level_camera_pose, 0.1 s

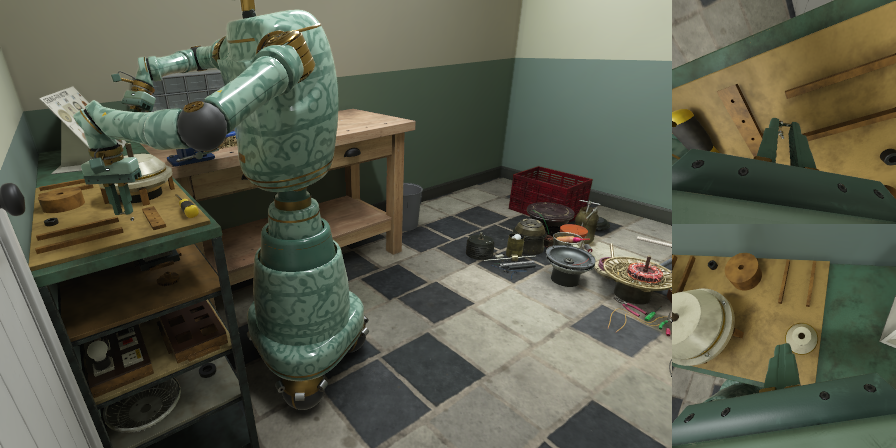R -692 249 1360, -34 82 -46, -81 -1 59, 0. L -532 360 920, 0 100 1, -100 0 -1, 16. Base. Camera 1237, -2 42 91, 100 5 0
R327562590466582454419499559000 L367590480500600501400500499016 B500500500

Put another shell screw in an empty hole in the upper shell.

L361591478500600501404500472013
